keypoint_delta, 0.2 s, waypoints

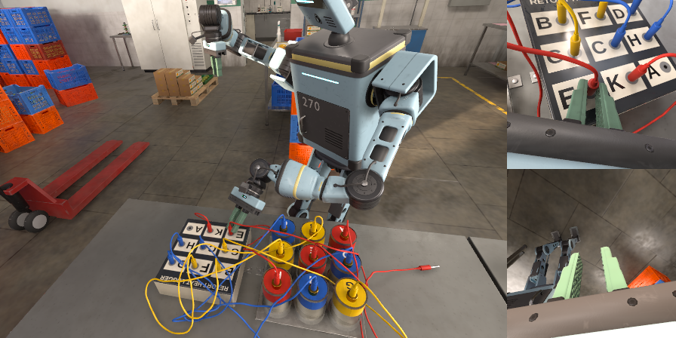R -166 273 1103, 0 100 0, -57 0 82, 26. L -96 618 544, -50 65 -57, -75 -1 66, 12. Base. Camera 710, -3 58 81, 100 4 0

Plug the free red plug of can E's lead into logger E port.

R498500498 L498509497514508496495507512 B500500500
